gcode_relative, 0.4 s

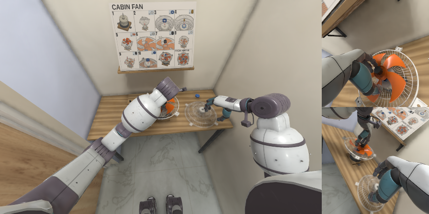R 471 -343 226, 13 0 -99, 86 50 12, 60, tips 21 18 153, 34 98 154, 9 99 155. L 614 -46 181, -2 2 -100, -94 -35 2, 62, tips 21 -21 153, 38 -111 155, 9 -95 154. Base. Head -5 51. Camera 143 -8 731, 62 -6 -78, -9 -100 0

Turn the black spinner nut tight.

T2 G91 G1 X-0.5 Y0.0 Z0.2 A0.2 B-0.3 C-0.2 S52.6
T2 M100 (index) -1.9 7.3 -1.0
M100 (base) -1.0 0.8 0.1
